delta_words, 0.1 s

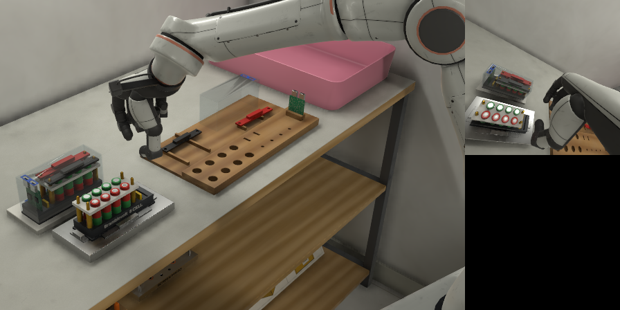R -160 687 1094, -1 100 0, -55 -1 83, 30, tips 23 30 157, 23 102 158, 9 62 105, -14 57 94, -31 55 84. Camera 1604, 2 54 84, 100 -4 0

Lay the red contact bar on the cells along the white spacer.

R right 29 up 4 away 42 cw 9 tipright 1 open 1t500500500i500500500m500500500r500500499l501500499
